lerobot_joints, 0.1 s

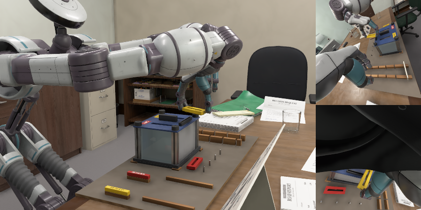R joints 129 19 -83 71 126 -107 -104, 750 11 948, 3 4 -100, -96 28 -1, 88, tips 21 4 153, 33 114 155, 8 112 155. L joints 141 69 -95 105 115 -64 -30, 709 306 970, 1 0 -100, -46 89 -1, 30, tips 22 -33 153, 34 -84 154, 9 -83 154. Torso joints 275. Base. Camera 1177 -1154 1223, -43 88 -21, 90 44 -1
{"right_j1.pos": 129.3, "right_j2.pos": 18.9, "right_j3.pos": -83.3, "right_j4.pos": 70.8, "right_j5.pos": 126.2, "right_j6.pos": -107.1, "right_j7.pos": -104.4, "right_grip.pos": 74, "right_thumb_x.pos": 21.3, "right_thumb_y.pos": 3.9, "right_thumb_z.pos": 153.1, "right_index_x.pos": 33.5, "right_index_y.pos": 113.7, "right_index_z.pos": 154.9, "right_middle_x.pos": 8.5, "right_middle_y.pos": 111.7, "right_middle_z.pos": 154.8, "left_j1.pos": 141.4, "left_j2.pos": 69.2, "left_j3.pos": -95.2, "left_j4.pos": 104.8, "left_j5.pos": 114.7, "left_j6.pos": -63.8, "left_j7.pos": -29.9, "left_grip.pos": 26, "left_thumb_x.pos": 21.8, "left_thumb_y.pos": -32.7, "left_thumb_z.pos": 153.0, "left_index_x.pos": 33.6, "left_index_y.pos": -83.6, "left_index_z.pos": 154.5, "left_middle_x.pos": 8.8, "left_middle_y.pos": -83.3, "left_middle_z.pos": 154.2, "t1.pos": 275.4, "forward.pos": 0.0, "left.pos": 0.0, "turn_left.pos": 0.0}

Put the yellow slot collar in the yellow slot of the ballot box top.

{"right_j1.pos": 129.9, "right_j2.pos": 19.1, "right_j3.pos": -84.2, "right_j4.pos": 78.1, "right_j5.pos": 128.6, "right_j6.pos": -108.5, "right_j7.pos": -107.3, "right_grip.pos": 62, "right_thumb_x.pos": 21.2, "right_thumb_y.pos": 12.6, "right_thumb_z.pos": 154.0, "right_index_x.pos": 33.1, "right_index_y.pos": 108.1, "right_index_z.pos": 155.5, "right_middle_x.pos": 8.4, "right_middle_y.pos": 108.2, "right_middle_z.pos": 154.7, "left_j1.pos": 141.4, "left_j2.pos": 69.3, "left_j3.pos": -95.2, "left_j4.pos": 104.9, "left_j5.pos": 114.6, "left_j6.pos": -63.9, "left_j7.pos": -29.9, "left_grip.pos": 25, "left_thumb_x.pos": 21.6, "left_thumb_y.pos": -33.0, "left_thumb_z.pos": 153.0, "left_index_x.pos": 33.6, "left_index_y.pos": -83.4, "left_index_z.pos": 154.4, "left_middle_x.pos": 8.7, "left_middle_y.pos": -83.7, "left_middle_z.pos": 154.3, "t1.pos": 274.9, "forward.pos": -0.2, "left.pos": 0.0, "turn_left.pos": 0.0}
